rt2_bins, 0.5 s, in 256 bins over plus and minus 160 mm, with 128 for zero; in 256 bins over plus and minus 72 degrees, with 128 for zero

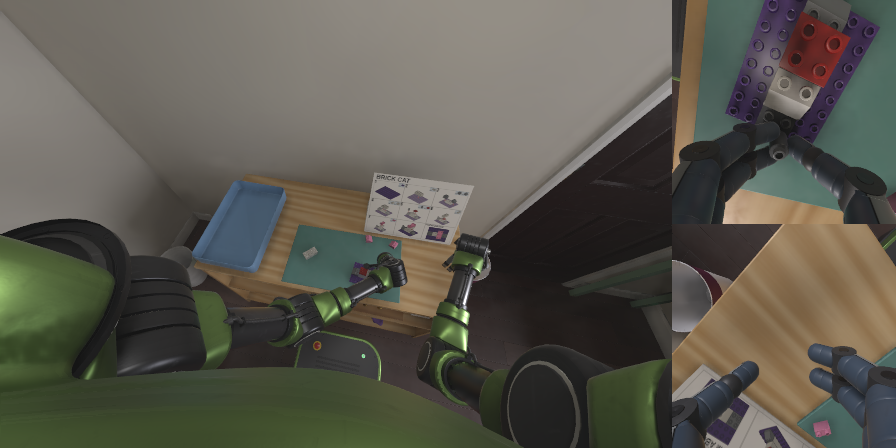R 520 -379 145, 0 0 -100, -77 64 0, 42, tips 0 -30 145, 12 29 146, -12 29 146. L 447 -112 50, -1 1 -100, 98 19 0, 5, tips 0 10 145, 12 -12 145, -12 -11 146. Base. Camera 99 12 984, 51 10 -85, 19 -98 0

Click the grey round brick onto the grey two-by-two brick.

0 128 128 128 128 128 128 171 128 128 128 128 128 128 128 128 128 129 127 134 135 135 129 232 128 136 131 128 122 129 128 123 129 128 128 128
